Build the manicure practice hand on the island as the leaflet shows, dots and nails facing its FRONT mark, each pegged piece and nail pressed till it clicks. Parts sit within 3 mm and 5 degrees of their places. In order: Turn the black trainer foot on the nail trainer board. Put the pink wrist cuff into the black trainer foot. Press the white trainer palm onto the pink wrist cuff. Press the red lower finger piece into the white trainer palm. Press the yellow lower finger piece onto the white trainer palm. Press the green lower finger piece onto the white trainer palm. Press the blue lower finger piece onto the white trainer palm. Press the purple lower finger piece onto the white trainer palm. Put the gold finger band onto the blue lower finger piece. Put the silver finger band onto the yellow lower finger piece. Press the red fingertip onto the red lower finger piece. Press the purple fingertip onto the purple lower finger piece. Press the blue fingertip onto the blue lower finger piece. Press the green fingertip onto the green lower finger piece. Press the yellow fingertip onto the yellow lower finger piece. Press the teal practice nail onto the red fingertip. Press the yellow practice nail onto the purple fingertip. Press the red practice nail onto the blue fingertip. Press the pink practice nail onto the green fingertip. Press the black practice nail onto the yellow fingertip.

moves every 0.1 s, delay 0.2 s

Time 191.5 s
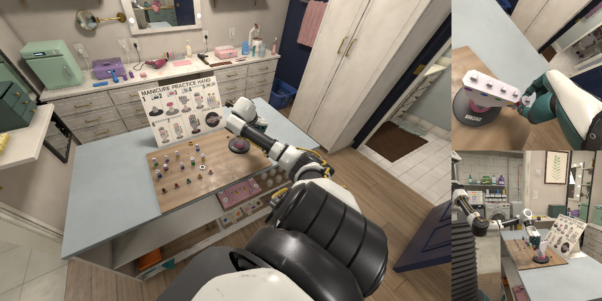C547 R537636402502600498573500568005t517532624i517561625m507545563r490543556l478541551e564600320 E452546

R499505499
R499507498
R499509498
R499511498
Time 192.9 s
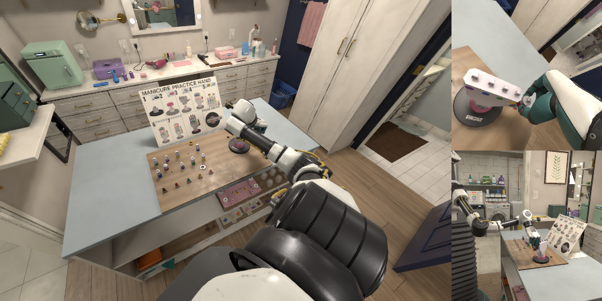C547 R537638403501600499573500568005t516533624i515562625m507545563r490543556l478541551e563601320 E452546

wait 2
Rt501515495i503484495
Rt500499500i500499500
Rt500498500i500502500
Rt500496500i499504500
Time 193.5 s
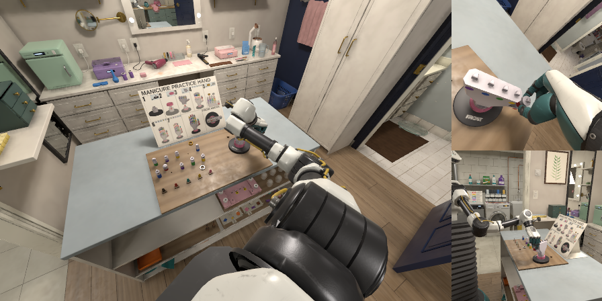C547 R536637402502600498573500568006t516533624i515562626m507545563r490543556l478541551e564601319 E452546

Rt500493500i500506499m500500502r500499502l500499502
Ri500506499m500500504r500496503l500499504
Ri500503499m500499504r500499505l500499503
Rm500499508r500499503l501499505
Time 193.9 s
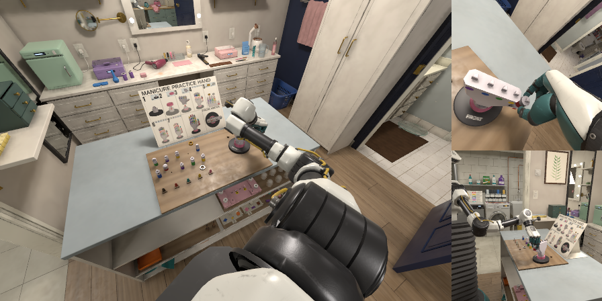C547 R536636402502600498573500568015t516527624i515568625m507545564r490542557l478541552e564601320 E452546

R500495499i500499500m500499507r500501505
R500489499m500500502l501499504
R499480499500498500500m500500502r500501503l500500502
R497471498500493500500r500500502
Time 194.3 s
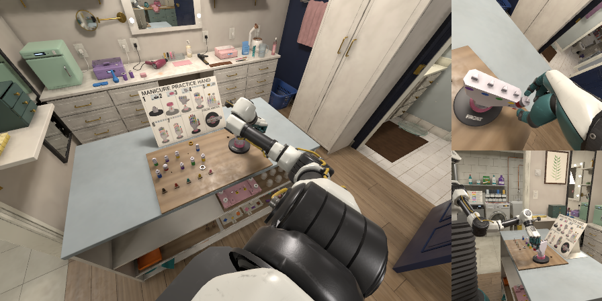C547 R536636402501600498573500568017t516524624i515570625m507543572r490541562l479540557e564600320 E452546

R485471495500485500500l500500501
R468481490500476500500r500499501
R453494486500471501500r500499501
R446504485500469501500
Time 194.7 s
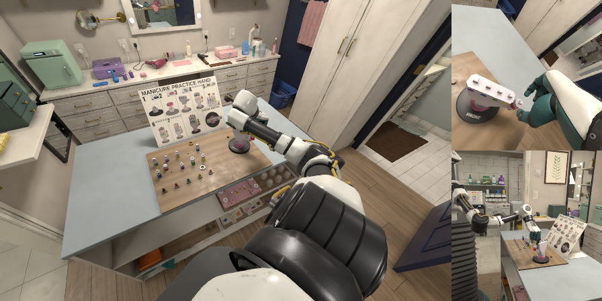C547 R535627402502600499566500575017t516524624i515570625m507543573r490541565l478539559e569593322 E452546

R444509485500470501500
R444513485500472501500
R444514485500474501500
R445516485501474501500
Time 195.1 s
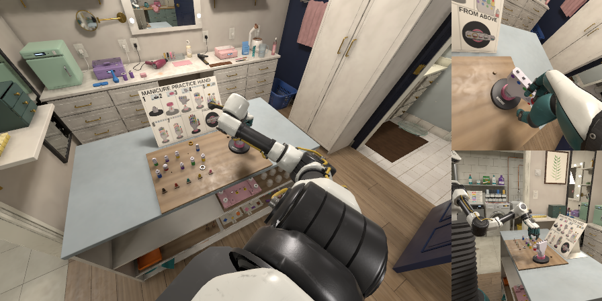C547 R515628397502600499532501595017t516524624i515570625m507543574r490540566l478539560e563602319 E452546

R446517485501473501500
R447519485500471501500
R451521486500472501500
R457526487500473501500
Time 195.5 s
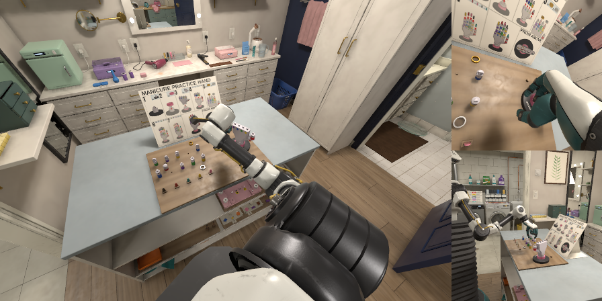C547 R491635391501600500491500600017t516524624i515570625m507543574r490540566l479539560e543618311 E452546

R469526490501478501500
R484522494501484501500
R495515497500492501500
R500507499500497500500
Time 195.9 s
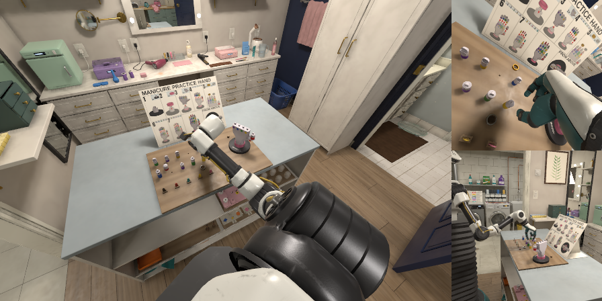C547 R476645387500600500459500591017t516524624i515570625m507543574r490540566l479539560e536623306 E452546

hold
hold
hold
hold
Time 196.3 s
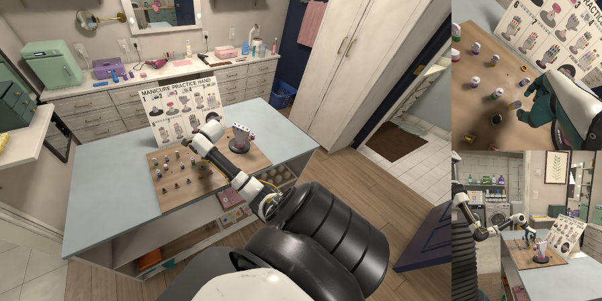C547 R476649387500600500454500589017t516524624i515570625m507543574r490540566l479539560e536623305 E452546

R500503500500499500500
R500509501
R499515500500499500500
R499518499
R500516499
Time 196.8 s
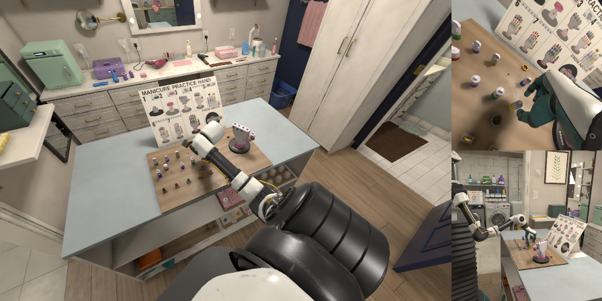C547 R475652387500600500453500588017t516524624i515570625m507543574r490540566l479539560e535624305 E452546

R500513499
R500507499
hold
hold
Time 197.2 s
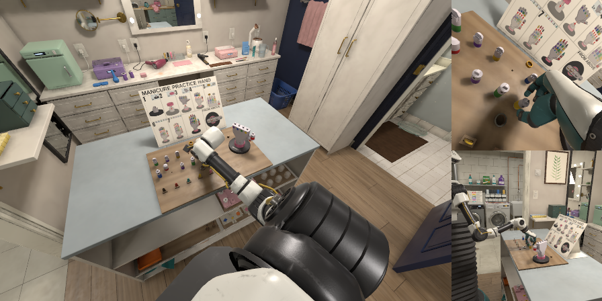C547 R475658387500600500453500588017t516524624i515570625m507543574r490540566l479539560e535624303 E452546

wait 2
Rt500504500i500497500
hold
Ri500496500
Rt499504500i500496500
hold
